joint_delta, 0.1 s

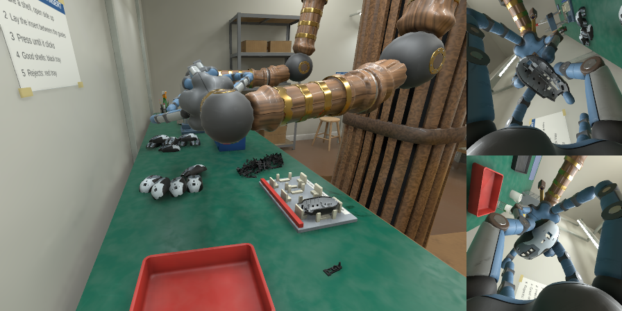R joints 12 3 -7 88 85 -97 -70, 547 -1 346, -4 99 -10, 34 11 93, 53, tips 0 -36 178, 116 0 177, 0 36 179, -119 0 176. L joints -7 6 16 79 88 -99 -75, 573 22 335, 0 -100 0, -35 0 -94, 55, tips 0 37 178, 133 0 168, 0 -37 178, -137 0 165. Torso joints 628. Camera 651 644 401, -23 -91 -35, -97 25 -1

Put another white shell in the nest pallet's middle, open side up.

R500500500500500500501501t500499500i500500500m500501500r497500499 L500500500500500500500485t500493498i498500501m500509497r508500505
